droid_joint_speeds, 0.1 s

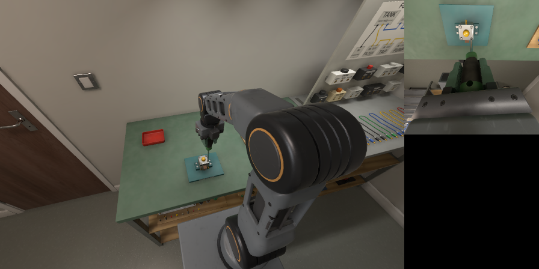R joints -2 1 120 0 59 -9, 410 10 233, 0 0 -100, 19 -98 0, 31. Torso joints 567. Base. Head -15 47. Camera 17 146 715, 66 -18 -73, -26 -97 0

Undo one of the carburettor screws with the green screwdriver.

[0.00, -0.03, 0.03, -0.02, -0.07, -2.21, 0.75, 0.000, 0.000, 0.000, 0.00, 0.00, 0.00]
